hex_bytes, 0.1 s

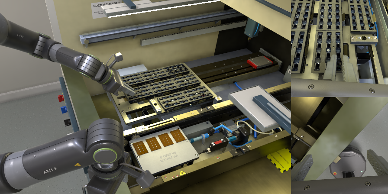R -69 583 318, 0 100 0, -38 0 -93, 110. L -48 649 805, 67 71 22, 31 0 -95, 11. Camera 1618, 1 64 77, 100 -1 0

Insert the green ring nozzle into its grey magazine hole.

8008018008008008000007F27FA811800800800FF8
